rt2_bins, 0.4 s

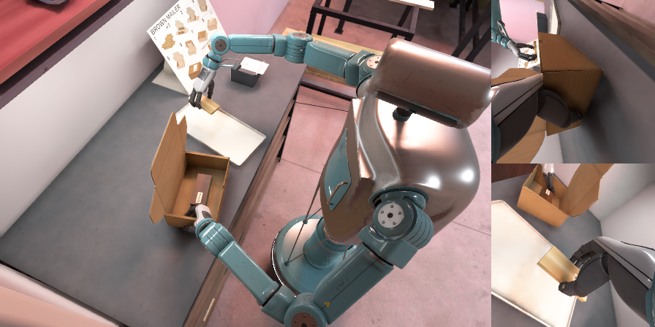R 615 -291 106, 4 -3 -100, 51 86 0, 44, tips 15 18 124, 21 77 125, 4 77 125. L 581 173 22, 65 3 -76, -3 100 2, 4, tips 14 -33 124, 19 -51 125, 5 -52 125. Base. Camera 397 540 957, 2 -56 -83, -99 -12 5

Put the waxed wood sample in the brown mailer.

0 100 192 140 128 128 81 177 128 128 128 128 128 128 128 128 128 128 128 128 128 128 128 255 128 128 128 128 128 128 128 128 128 128 128 128
